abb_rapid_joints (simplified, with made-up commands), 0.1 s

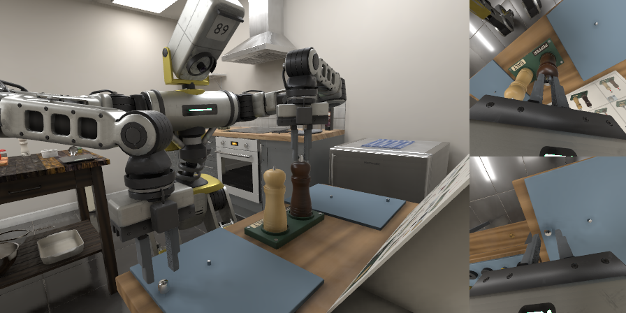R joints 97 56 -104 104 -89 81 -138, 439 -260 49, 0 0 -100, -11 99 0, 30. L joints 97 34 -81 105 -81 100 -147, 407 105 168, 0 0 -100, 65 76 -1, 15. Torso joints 384. Base. Camera 792 -356 284, -81 56 -19, 58 81 -5
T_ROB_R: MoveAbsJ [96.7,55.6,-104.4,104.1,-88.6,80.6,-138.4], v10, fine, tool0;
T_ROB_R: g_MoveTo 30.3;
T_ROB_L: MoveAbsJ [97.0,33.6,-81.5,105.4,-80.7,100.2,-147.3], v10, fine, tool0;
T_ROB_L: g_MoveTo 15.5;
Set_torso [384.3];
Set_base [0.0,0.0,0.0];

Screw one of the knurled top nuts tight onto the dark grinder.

T_ROB_L: MoveAbsJ [96.0,33.3,-80.5,105.3,-81.3,100.9,-163.1], v40, fine, tool0;
T_ROB_L: g_MoveTo 30.5;
